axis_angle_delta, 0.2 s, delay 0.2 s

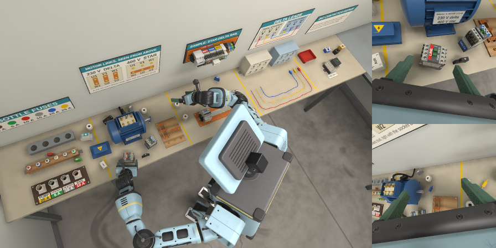R 576 -233 296, 72 2 -70, -26 -92 -29, 110. L 612 216 102, 42 -57 -71, -80 -60 0, 86. Base. Camera 288 452 1560, 12 -40 -91, -82 -56 14

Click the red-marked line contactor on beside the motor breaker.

right position: 0.0 0.0 0.0
left position: 1.4 -1.9 -2.3; rotation: 0.02 -0.03 1.00 0.5
base: 0.0 0.0 0.0
